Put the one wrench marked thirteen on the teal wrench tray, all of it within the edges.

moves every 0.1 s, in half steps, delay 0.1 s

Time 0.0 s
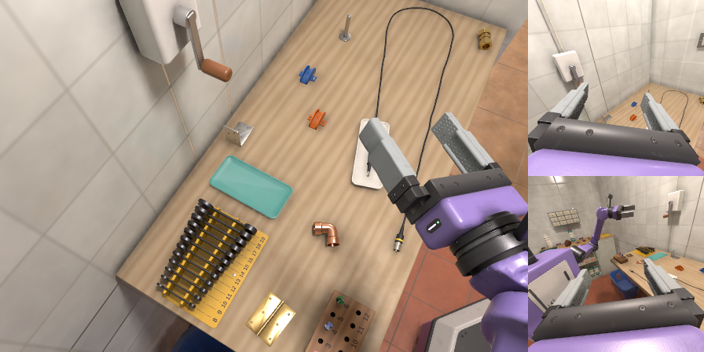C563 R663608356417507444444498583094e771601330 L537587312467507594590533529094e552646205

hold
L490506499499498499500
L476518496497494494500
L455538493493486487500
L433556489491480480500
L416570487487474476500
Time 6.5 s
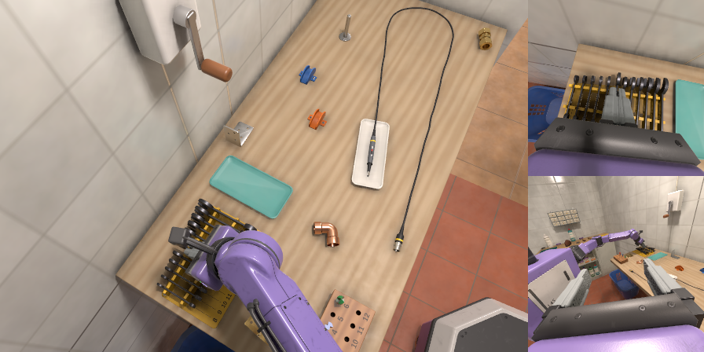C563 R663608356418507444444498583094e771601330 L462673303445577532550500587003e545634220

L547464578479508516500
L556486595474508519500
L559500600472510521500
L559506600472510521500e495474584
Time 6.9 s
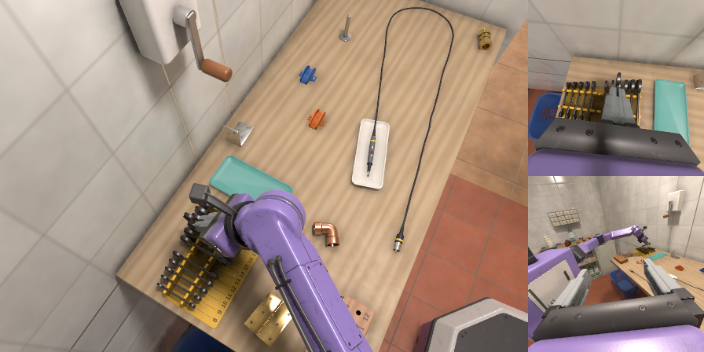C563 R663608356418507444444498583094e771601330 L470666316438575524553516583003e543629231

L559510600474510519500
L559520597475510518500
L553536589479508516500
L545554575485506513500
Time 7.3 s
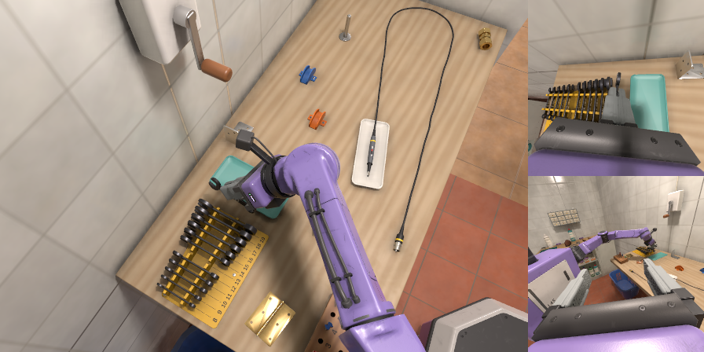C563 R663608356418507444444498583094e771601330 L481669334431570516555536576003e544625247

L533562556
L524556536497502503500
L515540519
hold
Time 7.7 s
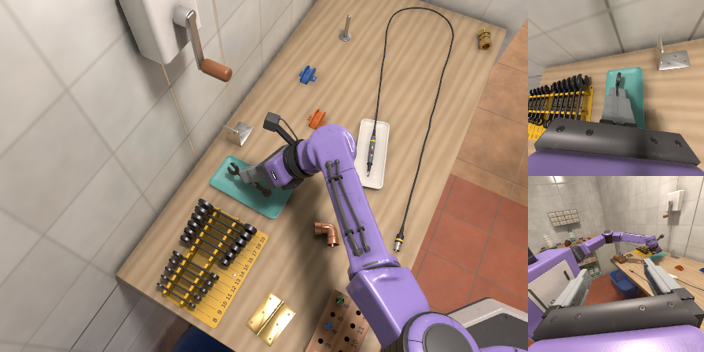C563 R663608356418507444444498583094e771601330 L487679344428568514554542573003e546626256

hold
L500500500
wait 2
L500502500
L500506500
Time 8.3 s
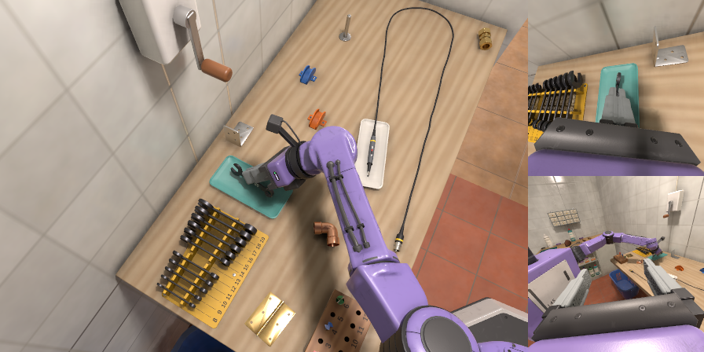C563 R663608356418507444444498583094e771601330 L487681344428568514554542573003e546627256

L500510500
L500512500
L500512500
L501512499
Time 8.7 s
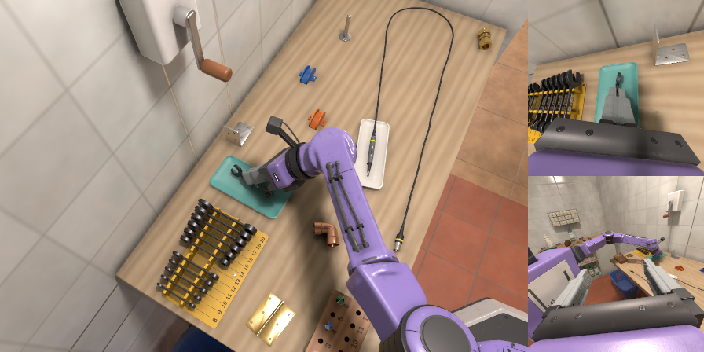C563 R663608356418507444444498583094e771601330 L487683344428568514554542573003e546627257

L501510499
hold
L500504500
L500504500499500499500
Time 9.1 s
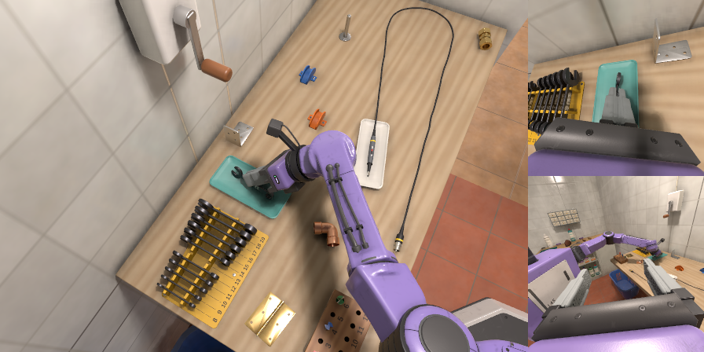C563 R663608356418507444444498583094e771601330 L487684344428568514554542573003e546628257

R500500500
L500500500500500500500
hold
hold
hold
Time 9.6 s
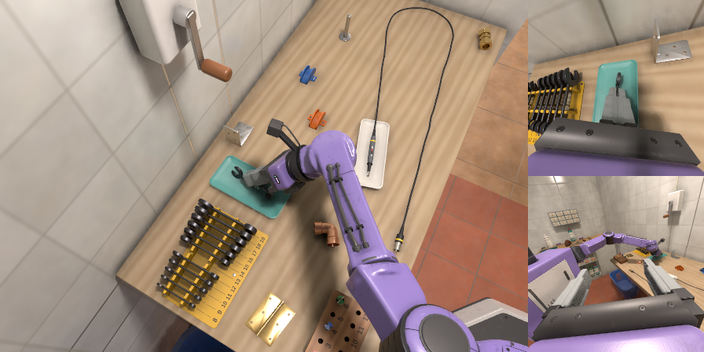C563 R663608356418507444444498583094e771601330 L487684344428568514554542573003e546628257

hold
hold
L500500500499500499510
L500500500499500499508
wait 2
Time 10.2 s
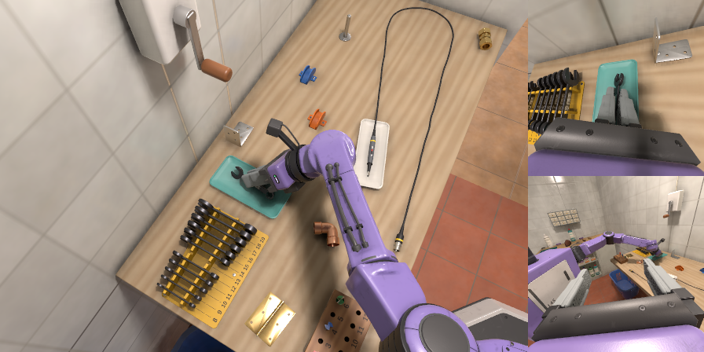C563 R663608356418507444444498583094e771601330 L487684344428568514554542572011e546627257

L501498501
L506490508
L512478514
L520460519503500497500
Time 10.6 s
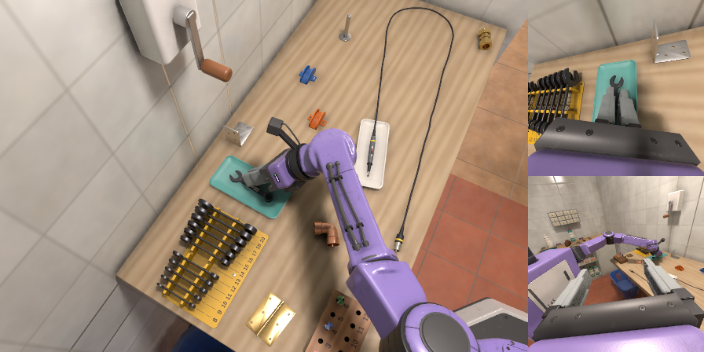C563 R663608356418507444444498583094e771601330 L488682345428568514555542572011e546627258

L530444515508500494529
L540424499517502485500
L543414478522504480540
L543412463526506475530
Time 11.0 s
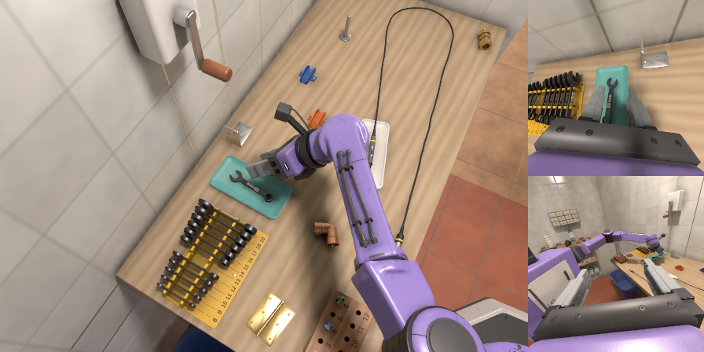C563 R663608356418507444444498583094e771601330 L494671346434572520558532575066e545623252

L539420462525506477528
L532436469519504480500
L523454478514502485500
L514476488
